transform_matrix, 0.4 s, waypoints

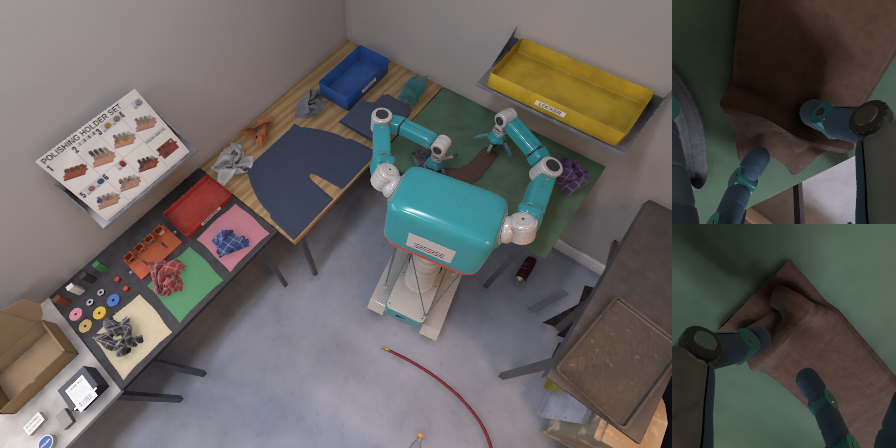R 552 -76 856, 1 -1 -100, -98 22 -1, 28, tips 0 -21 123, 96 0 108, 0 21 123, -96 0 108. L 325 132 823, 0 1 -100, -9 -100 -1, 32, tips 0 23 123, 92 0 113, 0 -23 123, -96 0 108. Base. Camera -753 -31 2350, 37 27 -89, 46 -89 -8
right matrix: -0.217 -0.976 0.008 0.552 -0.976 0.217 -0.007 -0.076 0.005 -0.010 -1.000 0.856; gripper: 0.028; thumb: 0.000 -0.021 0.123; index: 0.096 0.000 0.108; middle: 0.000 0.021 0.123; ring: -0.096 0.000 0.108
left matrix: 0.996 -0.089 0.000 0.325 -0.089 -0.996 0.011 0.132 -0.001 -0.011 -1.000 0.823; gripper: 0.032; thumb: 0.000 0.023 0.123; index: 0.092 0.000 0.113; middle: 0.000 -0.023 0.123; ring: -0.096 0.000 0.108
base: 0.000 0.000 0.000

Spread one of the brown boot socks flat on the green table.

right matrix: -0.226 -0.974 0.001 0.495 -0.974 0.226 -0.007 -0.223 0.007 -0.003 -1.000 0.862; index: 0.095 0.000 0.109; ring: -0.096 0.000 0.109
left matrix: 1.000 -0.018 0.003 0.326 -0.018 -1.000 0.004 0.131 0.003 -0.004 -1.000 0.818; index: 0.096 0.000 0.108
